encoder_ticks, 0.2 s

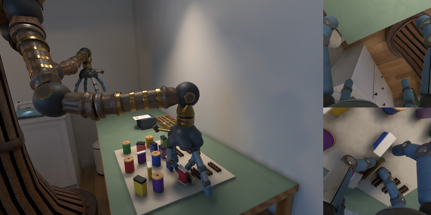R joints 101 41 -66 75 43 -95 -18, 381 -803 38, 3 10 -99, 94 -34 0, 15, tips 0 -17 179, 55 0 179, 0 17 179, -140 0 161. L joints -85 57 95 137 -63 -110 41, 447 139 252, 0 0 -100, 0 -100 0, 195, tips 0 110 179, 110 0 179, 0 -110 179, -110 0 179. Torso joints 457. Base. Camera -55 -1157 409, 67 70 -24, 71 -70 -5
3193,2517,1296,2902,2532,962,1845,15,0,-17,179,55,0,179,0,17,179,-140,0,161,1086,2702,3126,3603,1327,795,2518,195,0,110,179,110,0,179,0,-110,179,-110,0,179,457,0,0,2048

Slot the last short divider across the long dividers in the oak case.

3193,2517,1296,2902,2532,963,1845,8,0,-13,179,55,0,179,0,14,179,-139,0,161,1086,2702,3126,3603,1327,795,2518,195,0,110,179,110,0,179,0,-110,179,-110,0,179,457,0,0,2048
